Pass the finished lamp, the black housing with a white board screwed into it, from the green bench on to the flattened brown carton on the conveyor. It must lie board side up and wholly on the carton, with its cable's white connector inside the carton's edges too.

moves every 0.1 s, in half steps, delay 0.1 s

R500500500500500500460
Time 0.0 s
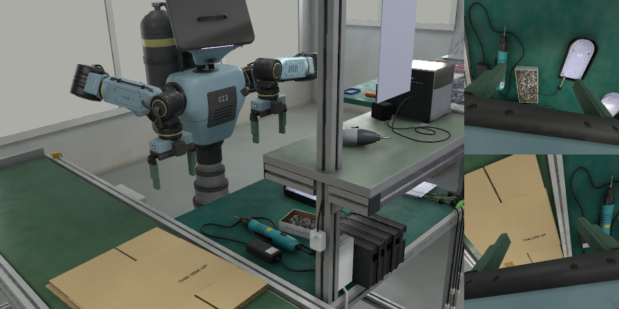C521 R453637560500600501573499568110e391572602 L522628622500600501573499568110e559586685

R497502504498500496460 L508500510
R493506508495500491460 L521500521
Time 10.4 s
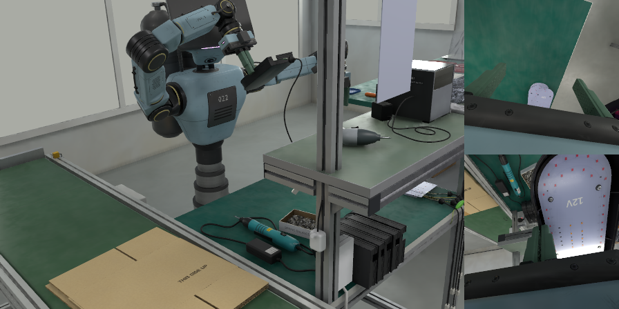C521 R512579632540582459572500570002e435553607 L588628693500600500573500568110e591597763

hold
hold
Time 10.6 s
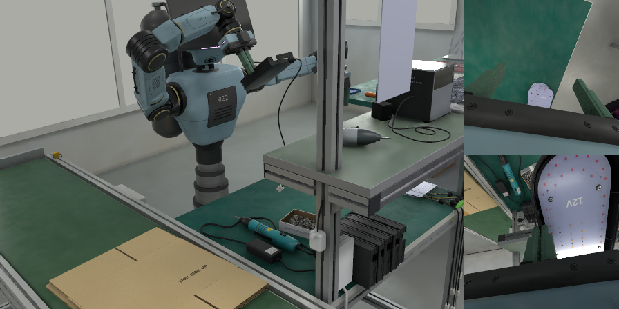C521 R512579632540582459572500570002e435553607 L588628693500600500573500568110e591597763

hold
hold
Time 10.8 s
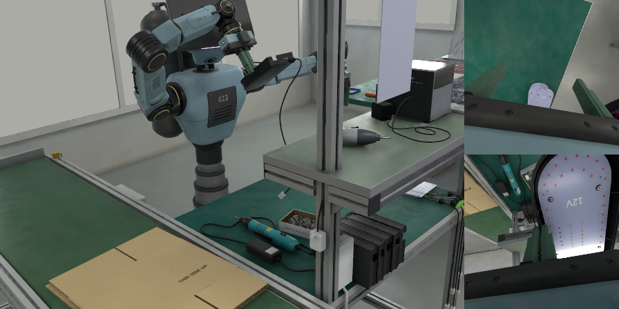C521 R512579632540582459572500570002e435553607 L588628693500600500573500568110e591597763

hold
hold
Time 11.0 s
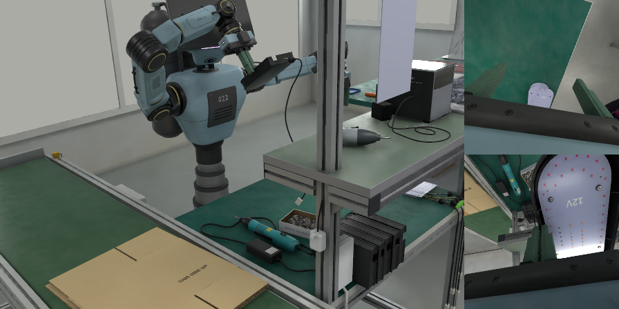C521 R512579632540582459572500570002e435553607 L588628693500600500573500568110e591597763

R497498499
R488498486500502500500
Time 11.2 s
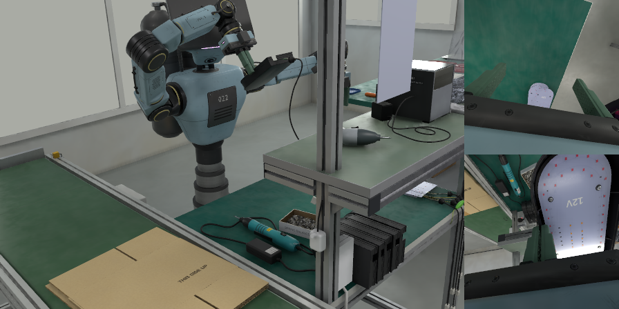C521 R512579632540582459572500570002e435553607 L588628693500600500573500568110e591597763

R475498471
R460498451502504499500
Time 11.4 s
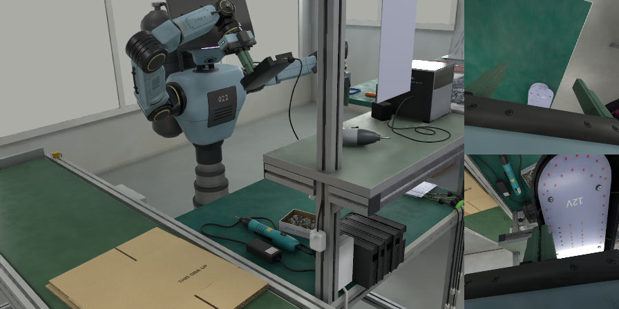C521 R510579630539582458572500569002e432554606 L588628693500600500574500568110e591597764

R445496437502506499500
R436496426500508500500
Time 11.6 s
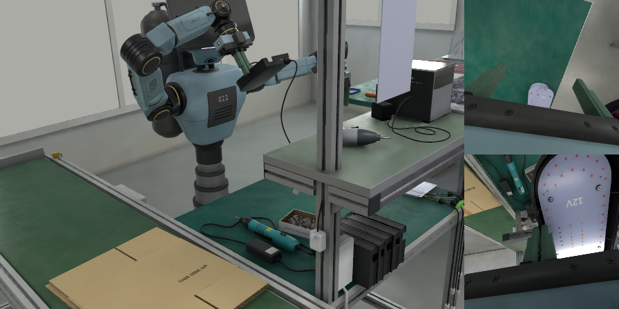C521 R506578624539582458573500568002e426558603 L588628693500600500573500568110e591597764

R430496418498508501500e419538478
R428496414500506500500e417542482
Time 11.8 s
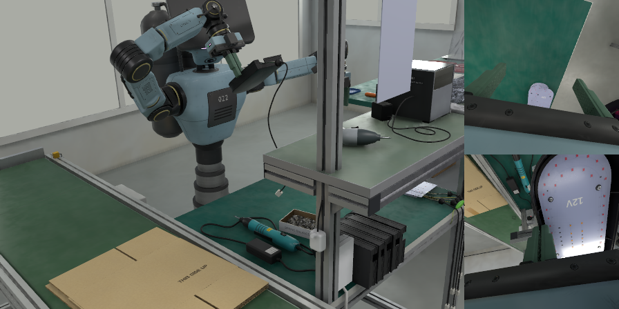C521 R498578616538582457575500566002e418562600 L588628693500600500574500568110e591597764

R427494417499506498500e422544486
R427494417499508498500e428544489
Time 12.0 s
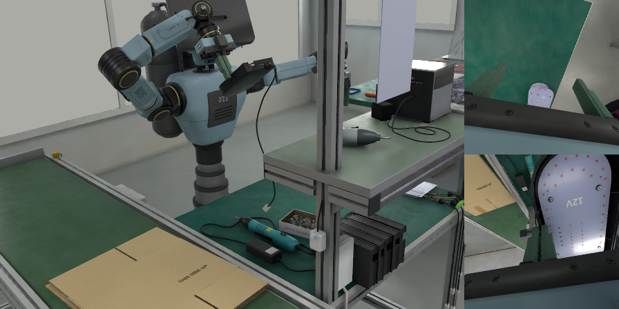C521 R491578606537582457576500565002e409567598 L588628693500600500573500568110e591597764

R429496416500508500500e435544495
R428496414500508500500e440544499
